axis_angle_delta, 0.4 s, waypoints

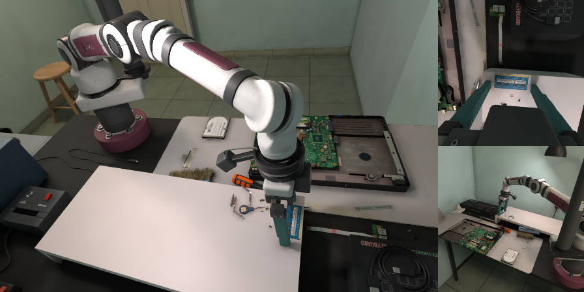R 461 379 85, 5 10 -99, 89 -46 0, 80. Camera 688 275 513, -72 2 -69, 17 98 -14

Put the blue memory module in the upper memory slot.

position: 0.0 0.0 -0.1; gripper: 2.7
